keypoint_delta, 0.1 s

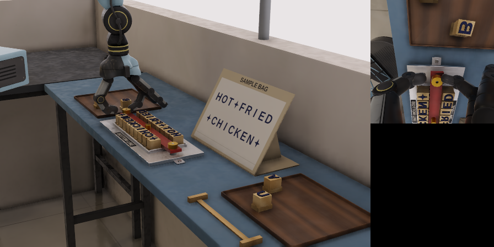R -189 500 1559, 2 100 1, 89 -2 46, 31, tips 0 -25 157, 30 122 159, 0 30 162, -30 125 157. Camera 535, 0 33 95, 100 0 0

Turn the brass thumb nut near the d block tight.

R508501481502499502495500498t500498500i500503497m500495499r500500500
